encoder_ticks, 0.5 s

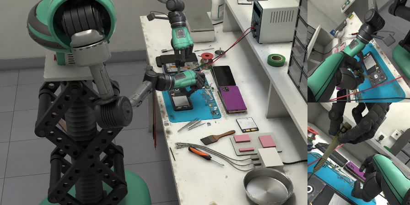R joints 14 19 -68 92 119 53 -89, 427 52 814, 60 12 -79, 77 16 62, 15, tips 17 26 106, 17 68 108, 7 44 74, -10 40 66, -21 39 59. L joints 42 63 -65 113 90 -50 -52, 363 141 887, 4 -2 -100, -6 100 -2, 5, tips 16 -37 124, 23 -57 125, 6 -57 124, -10 -43 56, -22 -42 51. Torso joints 343. Base. Camera 75 -1509 1888, 9 81 -58, 99 -12 -1
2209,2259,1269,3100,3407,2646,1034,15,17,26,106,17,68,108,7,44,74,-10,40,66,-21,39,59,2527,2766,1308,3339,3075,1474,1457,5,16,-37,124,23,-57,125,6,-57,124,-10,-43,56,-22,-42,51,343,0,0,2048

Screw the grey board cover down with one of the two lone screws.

2209,2259,1270,3100,3408,2646,1034,15,17,25,107,17,68,108,7,44,74,-10,40,66,-21,39,59,2541,2734,1311,3293,3133,1404,1337,0,16,-49,120,22,-49,122,6,-53,122,-11,-43,56,-22,-42,51,343,0,0,2048
